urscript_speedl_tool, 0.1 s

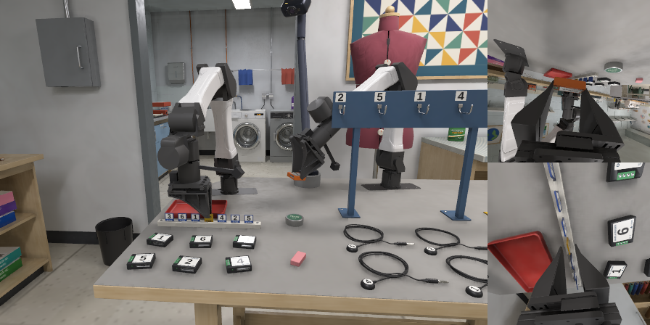R -99 311 750, 1 100 1, -8 1 -100, 22. L 172 254 914, -73 65 -24, 31 0 -95, 49. Camera 1152, 0 23 97, 100 1 0

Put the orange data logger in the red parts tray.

speedl(in_tool([0.002, -0.010, -0.034, 0.06, 0.01, 0.00]), a=5) # right
rq_move(128) # right
speedl(in_tool([-0.018, -0.004, 0.059, 0.02, 0.07, 0.01]), a=5) # left
rq_move(122) # left
